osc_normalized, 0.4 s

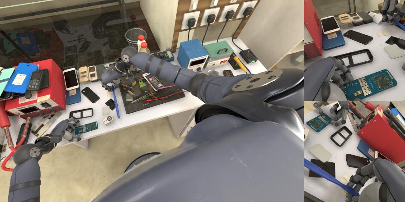R 546 -105 40, 8 3 -100, 33 94 6, 7, tips 15 36 124, 24 58 125, 6 58 125, -10 43 56, -22 42 51. L 453 128 -3, -14 -45 -88, -95 31 0, 22, tips 17 -21 107, 17 -71 108, 6 -46 62, -10 -43 56, -22 -42 51. Base. Head -35 62. Camera 102 -37 662, 38 -27 -89, -58 -82 0

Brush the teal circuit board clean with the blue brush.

[0.026, -0.042, -0.006, -0.005, -0.004, 0.003, 1.00, 0.000, 0.000, 0.000, 0.000, 0.000, 0.000, 0.000, 0.000, 0.000, 0.000, 0.000, 0.000, 0.000, 0.000, 0.000, 0.000, 0.000, 0.000, 0.000, 0.000, 0.000, 0.85, 0.000, 0.000, 0.000, 0.000, 0.000, 0.000, 0.000, 0.000, 0.000, 0.000, 0.000, 0.000, 0.000, 0.000, 0.000, 0.000, 0.000, 0.000, 0.000, 0.000]
